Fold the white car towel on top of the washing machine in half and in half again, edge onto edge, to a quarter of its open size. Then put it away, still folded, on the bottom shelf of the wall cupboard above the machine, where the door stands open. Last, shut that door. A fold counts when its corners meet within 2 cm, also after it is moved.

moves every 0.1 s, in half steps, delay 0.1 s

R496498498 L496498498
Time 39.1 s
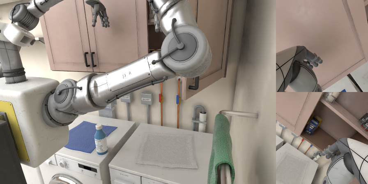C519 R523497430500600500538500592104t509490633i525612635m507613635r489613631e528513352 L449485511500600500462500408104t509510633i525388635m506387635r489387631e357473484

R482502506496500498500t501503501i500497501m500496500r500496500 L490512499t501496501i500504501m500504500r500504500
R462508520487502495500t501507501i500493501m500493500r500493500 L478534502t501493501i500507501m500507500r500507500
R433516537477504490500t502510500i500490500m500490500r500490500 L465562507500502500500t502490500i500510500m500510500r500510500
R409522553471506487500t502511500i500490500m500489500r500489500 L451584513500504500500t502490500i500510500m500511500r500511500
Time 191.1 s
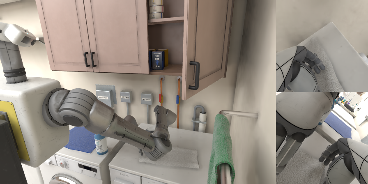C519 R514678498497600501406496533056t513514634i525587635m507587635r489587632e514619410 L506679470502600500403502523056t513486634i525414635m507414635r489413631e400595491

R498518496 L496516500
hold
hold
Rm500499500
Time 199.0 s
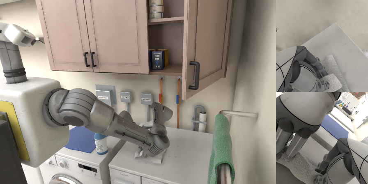C519 R508673504493600502405493531005t515529635i524550634m506551635r489551631e513618416 L501673477505600499403505522007t517461634i525438635m507438636r489441632e392593499

R509514493t503525492 Lt502479492
Rt503525492 L500504498t502479492
Rt503525492 Lt502479492
R496500500t503525492 Lt502479492
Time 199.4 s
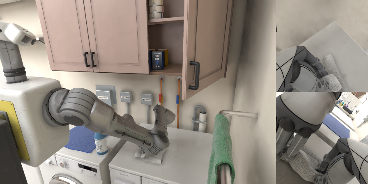C519 R511677503494600502405493531005t515529635i524550634m506551635r489551631e513618416 L504677476505600499403505522007t517461634i525438635m507438636r489441632e395594495

Rt503525492 L498500498500498500500t502479492
Rt503525492 Lt502479492
R498498498t503525492 Lt502479492
Rt503525492 Lt502479492
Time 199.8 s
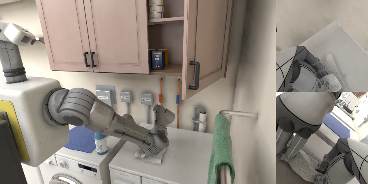C519 R511677503494600502405494531005t515529635i524550634m506551635r489551631e512618416 L504677476505600499402505521007t517461634i525438635m507438636r489441632e396595495

R498498498t503525492 L498498498t502479492
Rt503525492 L504498496t502479492
R500498498t503525492 L507500493t502479492
Rt503525492 L505500493t502479492
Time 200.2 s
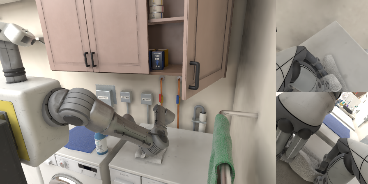C519 R511677503494600502405494531005t515529635i524550634m506551635r489551631e513618416 L504677476505600499402505521007t517461634i525438635m507438636r489441632e396594494

Rt503525492 Lt502479492
Rt503525492 Lt502479492
Rt503525492 Lt502479492
Rt502524493i498491496m500495497r500501501 Lt502480493i498510497m500508497
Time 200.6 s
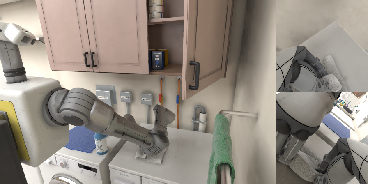C519 R511677503494600502405494531005t515529635i524550634m506551635r489551631e513617416 L505677475505600500402505521007t517461634i525438635m507438636r489441632e397594493

Rt501512496i501506501m500508500r499511502 L498498498t500491496i499502498m500501498r500496500
R498498498t498494499i503526503m500528502r499523502 L498496498t498507499i500490500m500490499r500487500
R498496498t497484500i500539502m500535501r500533500 Lt498515500i500484500m499486499r500482500
Rt497480500i500536499m499530499r500525499 L496496498t497517501i500484501m499485500
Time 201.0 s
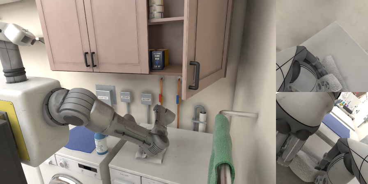C519 R512677503494600502405494531019t515529634i526562637m507567637r488567633e513617416 L505677475505600499402505521015t516464633i525433635m507433635r489433632e397594493

R496492498t498486500i497527495r501512499 L496494498i500490500m500490500r500491500
R496492498t499496500i498508498m500505499r500507499 L496492498t499505500i500497500m500496500
R498490498i499499500 L496490498t500500499i500501500
R498490498t500501500 L496490498t500499500
